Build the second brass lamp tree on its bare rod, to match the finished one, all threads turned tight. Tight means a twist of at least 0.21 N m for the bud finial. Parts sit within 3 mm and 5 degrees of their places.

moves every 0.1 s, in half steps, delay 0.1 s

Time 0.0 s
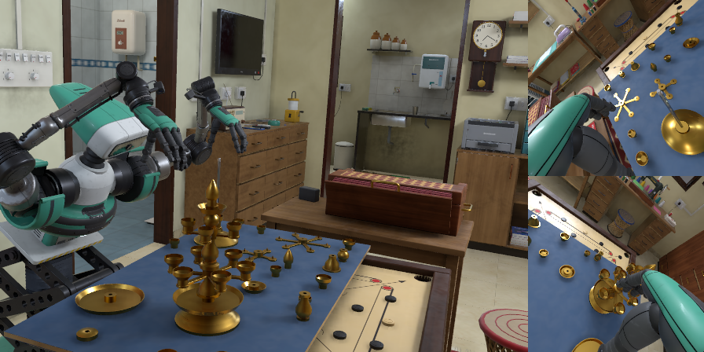C512 R442559563500600500588500453096t515488623i521606624m504606625r487607622l472604602e359558539 L469567686499600500411499546096t515512623i521394624m504394625r487393622l472396602e437580754

hold
Lm500502500
Li498500500m500519499r500511501l500502501
Li496500500m500544485r500542494l502524507
Li495500500m502556462r502564467l506554496
Lm502542456r503552448l507562468
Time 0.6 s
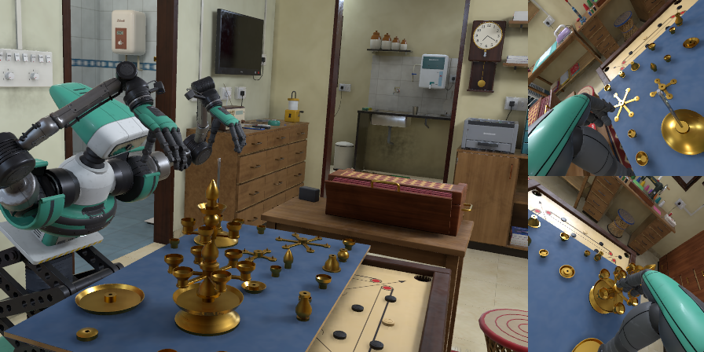C512 R442559563500600500588500453096t515488623i521606624m504606625r487607622l472604602e359558539 L469567686499600500411499546087t515512623i518395624m504427618r487421620l473410608e437580754

Li498500500m502519468r502523454l504539454
Lr501503475l502512463
Lm500501494l500499483
Lm500500495
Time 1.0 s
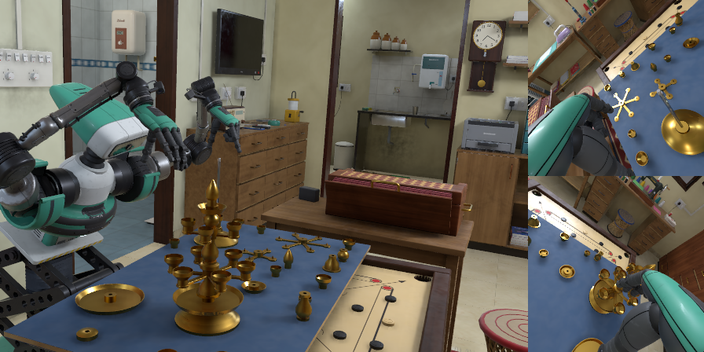C512 R442559563500600500588500453096t515488623i521606624m504606625r487607622l472604602e359558539 L469567686499600500411499546072t515512623i516395624m506457579r490459568l478461563e437580754

Rm500498500 Lr500500499
Ri498500500m500481499r500489501l500498501 Lr500500499l501500499
Ri496500500m500456485r500458494l502476507
Ri495500500m502444462r502436467l506446496
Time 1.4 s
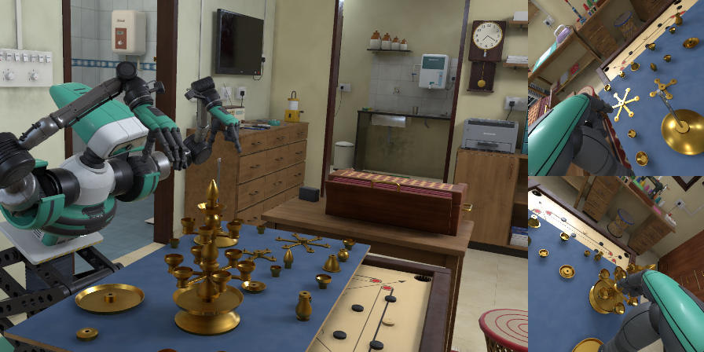C512 R442559563500600500588500453096t515488623i520606624m504595625r487600622l472603603e359558539 L469567686499600500411499546072t515512623i516395624m506457574r490460566l479461560e437580754

Rm502458456r503448447l507438468
Ri498500500m502481468r502475456l504461454
Rl502488462
Rm500499494l500500484
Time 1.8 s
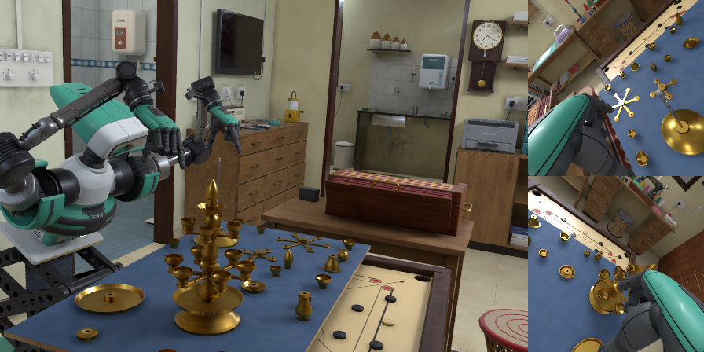C512 R441559563500600500588500453071t515488623i516604624m506544580r490539572l478538570e359558539 L469567686499600500411499546072t515512623i516395624m506457574r490460566l479461560e437580754

Rm500500495r500501495l501500495
R498492502 L498492502
R495478503e504492501 L495480503e502488498
R493460505498500498500l500501499e503478503 L493462503498500498500e500472498
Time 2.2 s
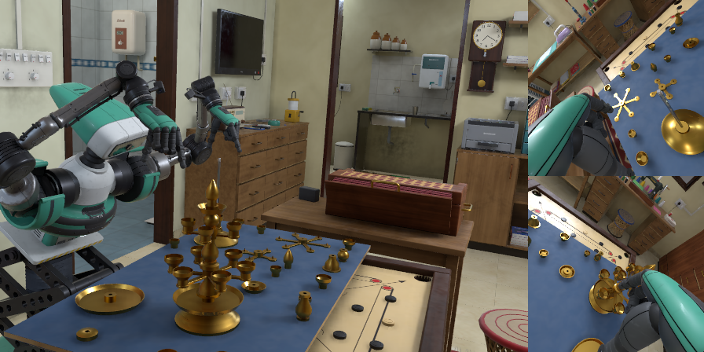C512 R441558563500600500588500453072t515488623i516605624m506543574r490540567l479538560e359558539 L469566686499600500411499546072t515512623i516395624m506457574r490460566l479461560e437579754

R493444505e501462506 L493448503e498458500
R493440503e500454510 L493440503e499450496
R498444502500500500500e498452512 L498444502e497450497
R500454500e496456509 L500454500500500500500e496454499
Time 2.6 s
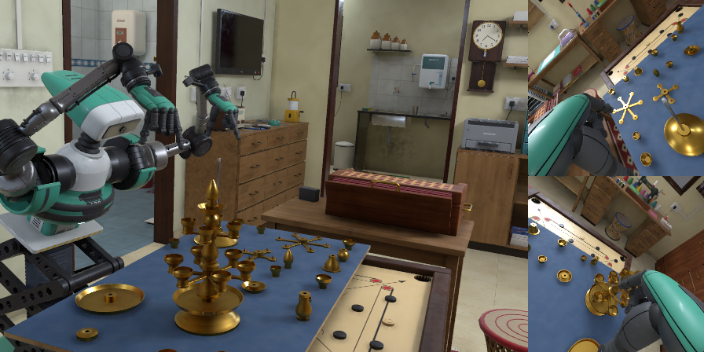C512 R440546564501600500588499453072t515488623i516605624m506543574r490540566l479539560e359551541 L468554686501600499411501546072t515512623i516395624m506457574r490460566l479461560e437572753

R502458498e492456509 L502458500e491456502
R500456500e490454508 L500458500e491454502
R500456500e492454509 L500456500e491452502
R500454500e490450510 L500454498e489450502
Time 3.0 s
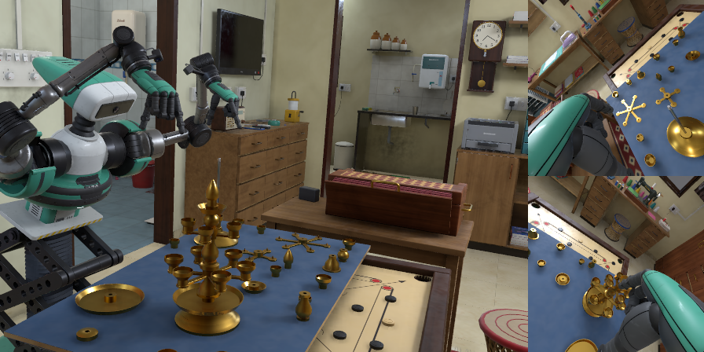C512 R440537563501600500588499453072t515488623i516605624m506543574r490540566l479539560e358541543 L468546686500600499411501546072t515512623i516394624m506457574r490460566l479461560e436562753

R502460498e490454508 L502458498e489454502
R504462499e492456509 L502460498e494456499
R504460499e494454511 L502460498e495456497
R504466499e494462509 L502466498502500500500e497464495
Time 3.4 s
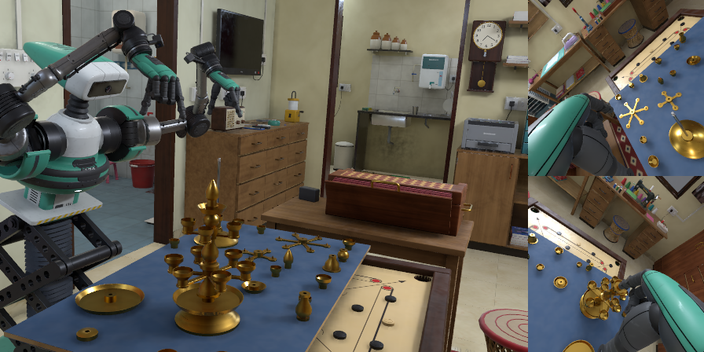C512 R441529563501600500588499453072t515488623i516605624m506543574r490540566l479539560e357532545 L468537686500600499411501546072t515512623i516394624m506457574r490460566l479461560e435553753

R503480497502500502500e495472505 L504478499502500502500e497474497
R505494497e498482502 L505490497e498486498
L504500499e498500502
hold
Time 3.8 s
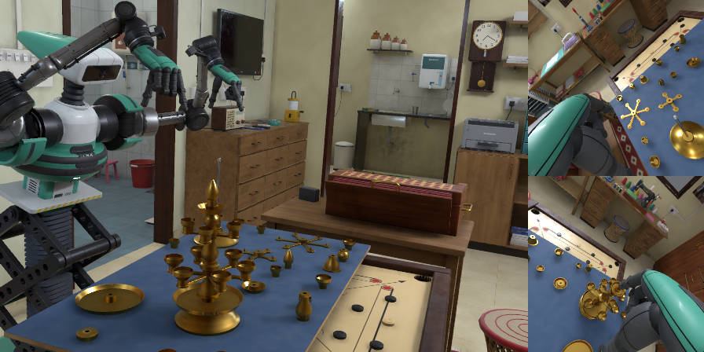C512 R441525563500600500588501453072t515488623i516605624m506543574r490540566l479539560e356525547 L469533686499600500412499547072t515512623i516394624m506457574r490460566l479461560e434547752

R500498498
hold
hold
hold
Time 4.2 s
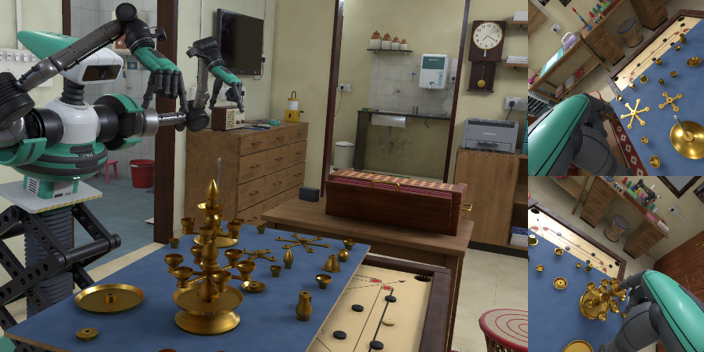C512 R442526562500600500588501453072t515488623i516605624m506543574r490540566l479539560e356525546 L469534686499600500411499546072t515512623i516394624m506457574r490460566l479461560e434548752

R499498504502500498500
R505500507507502497500 L498498500
R508502512511502496500
R512504519518504494500e500498500
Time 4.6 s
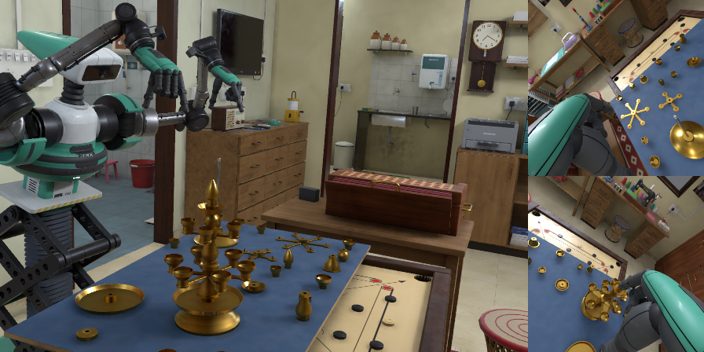C512 R442526564501600503588501452072t515488623i516605624m506543574r490540566l479539560e356526546 L469533686499600500411499546072t515512623i516394624m506457574r490460566l479461560e434547752

R515506526524504493500e493502496
R518506532531506490500e495500497
R520506539537508489500e495508495 L500498500
R521506543545512491500e495508495
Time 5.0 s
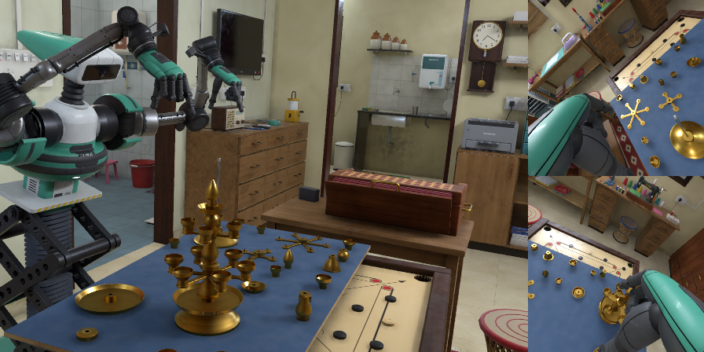C512 R446527570507598521586505449072t515488623i516605624m506543574r490540566l479539560e355526546 L469533686500600500411499546072t515512623i516394624m506457574r490460566l479461560e434547752

R523502548551514492500e493508494
R524496552559516492500e491506494
R525490554567520494500e495508495
R526484552574522497500e493508494
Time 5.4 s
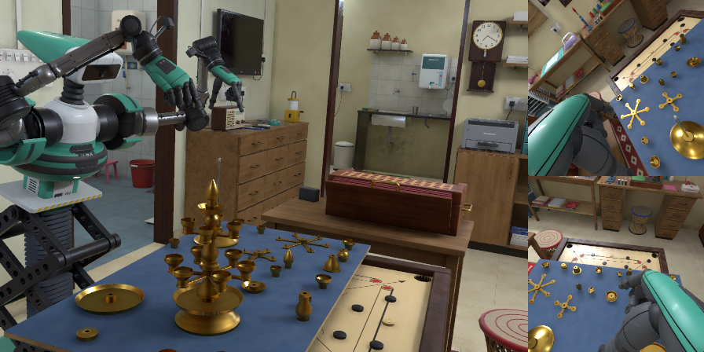C512 R451527581516583554581520445072t515488623i516605624m506543574r490540566l479539560e355527545 L469533686499600500411499546072t515512623i516394624m506457574r490460566l479461560e434547752

R526476550582526501500e491512492
R525468546591528505500e490510492
R524458540598532511500e490512492
R525452526605534518500e491514492
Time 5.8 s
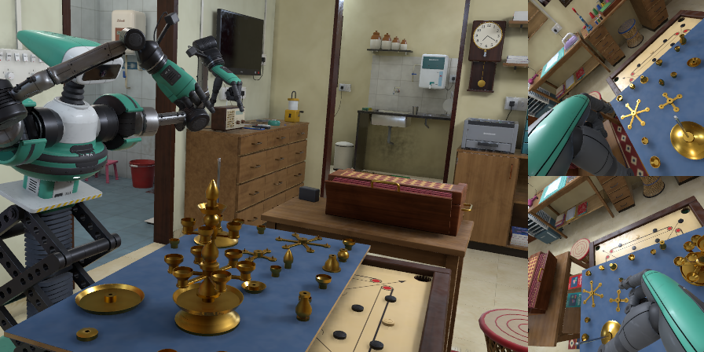C512 R457520593529541587571552452072t515488623i516605624m506543574r490540566l479539560e353529544 L469533685500600500411500546072t515512623i516394624m506457574r490460566l479461560e434547752

R530446511612534524500e489510494
R535444491619536529500e487508493
R535446471624536534500e490516492
R537448453631536538500e486518487
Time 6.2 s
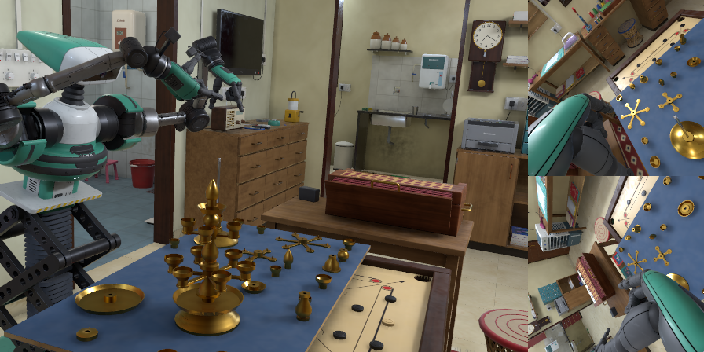C512 R465507594550477583550586493072t515488623i516605624m506543574r490540566l479539560e351531542 L469533686499600500411499546072t515512623i516394624m506457574r490460566l479461560e434547752

R534448446629532529500e486512489
R523450458606528510500e486512491
R510450473577526492500e488508491
R500456482557528483500e487506493
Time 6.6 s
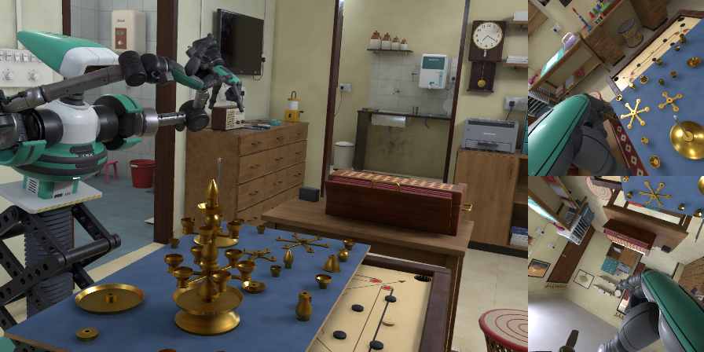C512 R471495583569436534543574552072t515488623i516606624m506543574r490540566l479539560e349533541 L469533685499600500411499546072t515512623i516394624m506457574r490460566l479461560e434548752

R493468476550532484500
R488480469549536490500
R485488466550538494500e494504499
R480476471548538494500e502500500
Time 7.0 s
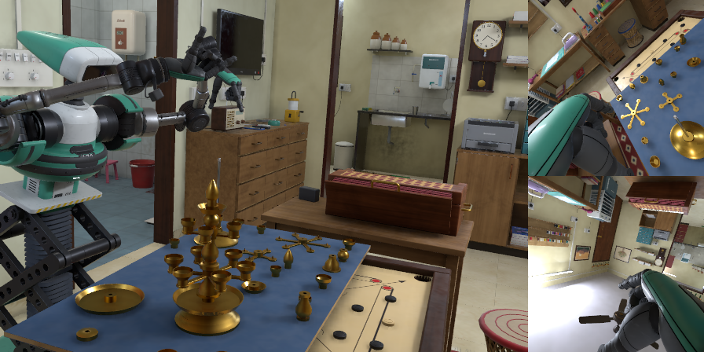C512 R470489576566425492562548563072t515488623i516606624m506543574r490540566l479539560e346535540 L469533686499600500411499546072t515512623i516394624m506457574r490460566l479461560e434548752

R476468481548536494500e515496505
R472466488548534496500e521488508
R465476493547534500500e524484513
R458490495544534505500e520484512
